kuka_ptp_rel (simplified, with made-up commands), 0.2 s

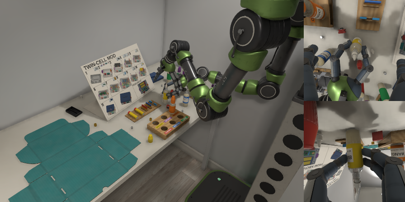R joints -15 -5 99 42 -31 -152, 523 56 878, 16 89 -43, -98 18 0, 25, tips 0 -21 145, 12 22 146, -12 21 147. L joints -24 12 110 -15 -90 -162, 523 56 934, -9 4 -100, 100 0 -9, 126, tips 0 93 135, 12 -79 144, -12 -81 142. Torso joints 628. Base. Camera -121 891 1545, 55 -61 -57, -73 -69 3

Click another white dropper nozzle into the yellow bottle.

R: GRIP(10.4)
L: PTP_REL {A1 0.57, A2 -4.17, A3 -1.46, A4 0.17, A5 8.98, A6 1.96}
L: SET_thumb({thumb_x 0.0, thumb_y 2.6, thumb_z -1.3})
L: SET_index({index_x 0.0, index_y -10.3, index_z -6.9})
L: SET_middle({middle_x 0.0, middle_y -7.7, middle_z -3.6})
